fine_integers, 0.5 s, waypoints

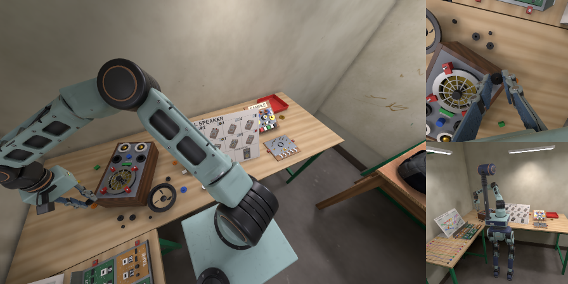R 326 478 986, 0 0 -100, -45 90 0, 23. Base. Head -24 52. Camera -11 105 1547, 56 -25 -79, -41 -91 0
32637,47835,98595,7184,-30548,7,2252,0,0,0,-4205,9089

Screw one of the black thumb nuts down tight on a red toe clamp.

37792,45797,97113,18427,-25373,1,1263,-1,-1,-1,-4194,9083
